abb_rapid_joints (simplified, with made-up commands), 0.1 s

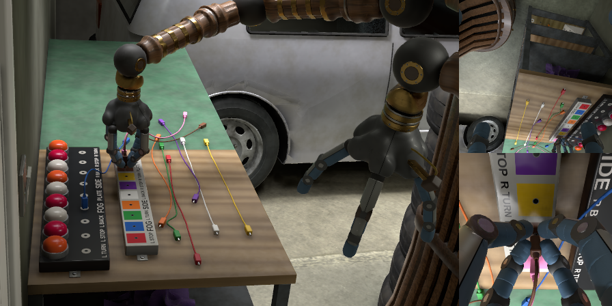R joints 52 78 -102 85 76 -79 81, 735 -372 61, 0 -6 -100, 71 -70 4, 16, tips 0 -18 179, 17 0 179, 1 18 179, -18 -1 179. L joints 99 97 -84 143 -75 78 102, 394 367 322, 5 -20 -98, 53 83 -15, 195, tips 0 110 179, 110 0 179, 0 -110 179, -110 0 179. Torso joints 452. Base. Camera 892 1336 885, -23 -88 -42, -97 21 10
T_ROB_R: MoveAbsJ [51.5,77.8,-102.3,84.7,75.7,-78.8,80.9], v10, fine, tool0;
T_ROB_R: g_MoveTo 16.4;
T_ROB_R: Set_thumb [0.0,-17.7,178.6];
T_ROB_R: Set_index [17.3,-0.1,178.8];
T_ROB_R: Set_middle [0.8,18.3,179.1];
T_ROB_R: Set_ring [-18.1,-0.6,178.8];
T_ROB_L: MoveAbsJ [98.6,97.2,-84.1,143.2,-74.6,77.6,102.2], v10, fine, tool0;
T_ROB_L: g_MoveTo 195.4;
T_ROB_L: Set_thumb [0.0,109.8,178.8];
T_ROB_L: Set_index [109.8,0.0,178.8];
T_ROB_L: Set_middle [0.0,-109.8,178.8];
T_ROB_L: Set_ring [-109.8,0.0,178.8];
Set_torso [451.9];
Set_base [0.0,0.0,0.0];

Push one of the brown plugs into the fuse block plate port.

T_ROB_R: MoveAbsJ [51.2,77.6,-102.3,84.2,75.7,-78.7,80.8], v30, fine, tool0;
T_ROB_R: g_MoveTo 1.8;
T_ROB_R: Set_thumb [0.0,-18.2,178.7];
T_ROB_R: Set_index [17.4,0.3,178.4];
T_ROB_R: Set_middle [-13.4,-0.2,167.6];
T_ROB_R: Set_ring [1.5,14.4,166.1];
Set_base [-0.1,0.2,0.0];
